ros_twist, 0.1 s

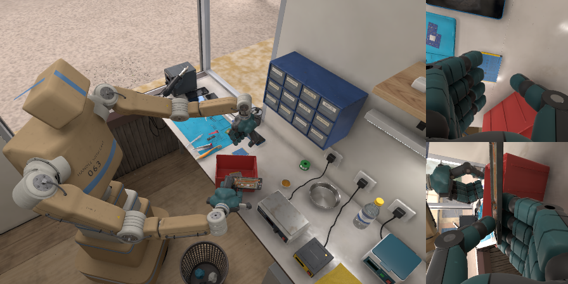R 661 110 154, 8 93 -36, 14 -37 -92, 0, tips 0 -15 179, 43 10 183, 14 10 183, -14 10 183, -43 10 183. L 693 433 118, 10 0 -99, 84 -53 8, 44, tips 0 36 180, 43 -33 184, 14 -33 184, -14 -33 184, -43 -33 184. Camera 715 -584 1213, -13 66 -74, 98 19 -1

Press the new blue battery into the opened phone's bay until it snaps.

right_twist: {linear: {x: 0.000, y: 0.000, z: 0.000}, angular: {x: 0.00, y: 0.00, z: 0.00}}
right_gripper: {position: 0.000}
right_thumb: {thumb_x: 0.000, thumb_y: 0.000, thumb_z: 0.000}
right_index: {index_x: 0.000, index_y: 0.000, index_z: 0.000}
right_middle: {middle_x: 0.000, middle_y: 0.000, middle_z: 0.000}
right_ring: {ring_x: 0.000, ring_y: 0.000, ring_z: 0.000}
right_little: {little_x: 0.000, little_y: 0.000, little_z: 0.000}
left_twist: {linear: {x: -0.058, y: -0.003, z: -0.191}, angular: {x: -0.03, y: 0.32, z: -0.56}}
left_gripper: {position: 0.043}
left_thumb: {thumb_x: 0.000, thumb_y: 0.000, thumb_z: 0.000}
left_index: {index_x: 0.000, index_y: 0.000, index_z: 0.000}
left_middle: {middle_x: 0.000, middle_y: 0.000, middle_z: 0.000}
left_ring: {ring_x: 0.000, ring_y: 0.000, ring_z: 0.000}
left_little: {little_x: 0.000, little_y: 0.000, little_z: 0.000}
